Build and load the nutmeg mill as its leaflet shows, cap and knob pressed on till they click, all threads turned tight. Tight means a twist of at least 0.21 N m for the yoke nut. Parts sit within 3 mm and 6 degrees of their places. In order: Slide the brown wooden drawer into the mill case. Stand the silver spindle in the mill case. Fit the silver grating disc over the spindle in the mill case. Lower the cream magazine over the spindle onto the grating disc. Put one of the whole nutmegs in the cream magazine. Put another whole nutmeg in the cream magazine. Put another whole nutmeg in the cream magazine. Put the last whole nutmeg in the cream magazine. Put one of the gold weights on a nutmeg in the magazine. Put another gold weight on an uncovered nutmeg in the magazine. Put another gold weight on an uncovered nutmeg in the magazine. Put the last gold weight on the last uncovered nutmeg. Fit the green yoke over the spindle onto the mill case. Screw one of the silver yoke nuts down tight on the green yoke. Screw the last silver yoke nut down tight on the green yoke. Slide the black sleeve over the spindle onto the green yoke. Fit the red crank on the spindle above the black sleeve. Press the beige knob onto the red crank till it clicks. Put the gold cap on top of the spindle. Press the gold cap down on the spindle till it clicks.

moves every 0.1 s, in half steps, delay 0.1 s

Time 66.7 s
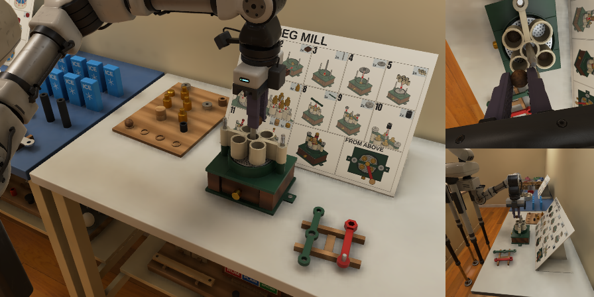C537 R515616426500600501547499588020e431569458

R499538497
R498516499
hold
hold
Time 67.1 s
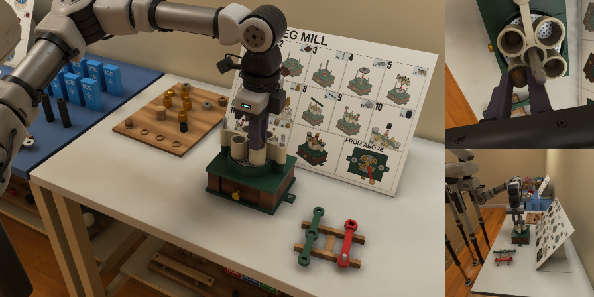C537 R515623426501600501547499588020e431571459

R500500500500500500515
hold
hold
hold
hold
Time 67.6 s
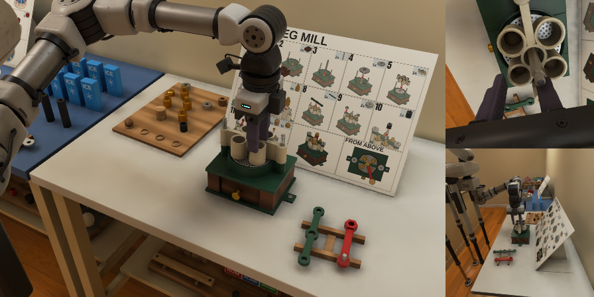C537 R516623426501600501547499588035e431571459

hold
R500496500
R502478501
R501456503
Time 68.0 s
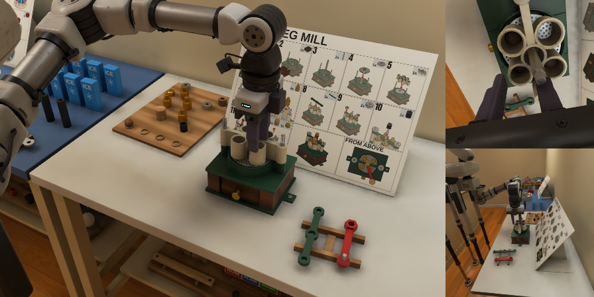C537 R516621426501600501547499588035e431570459

R494430506
R483418513
R460440534
R434478554
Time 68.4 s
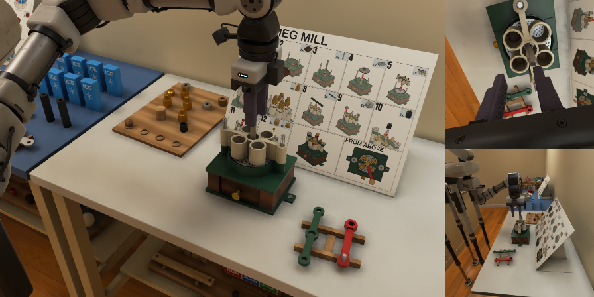C537 R511606429501600501548499588035e426564458

R419506564
R417522565
R419526564
R418528566
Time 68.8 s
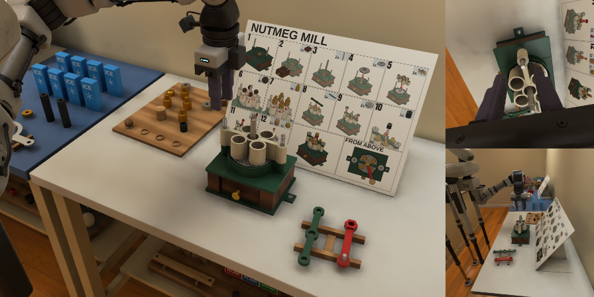C537 R494610444501600501548499588035e406567463

R418528566
R419528564
R419526564
R418528566
